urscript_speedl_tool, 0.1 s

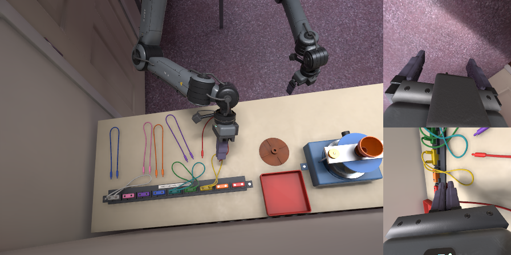R 2 790 199, -12 70 -70, -24 66 71, 7. L 374 1009 566, 0 100 0, -90 0 -44, 94. Base. Camera 1638, -12 93 35, 99 12 0

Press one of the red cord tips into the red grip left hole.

speedl(in_tool([-0.088, -0.058, 0.023, -0.06, -0.30, 1.94]), a=5) # right
rq_move(255) # right
speedl(in_tool([0.000, 0.000, 0.000, 0.00, 0.00, 0.00]), a=5) # left
rq_move(0) # left
set_base([0.000, 0.000, 0.00])
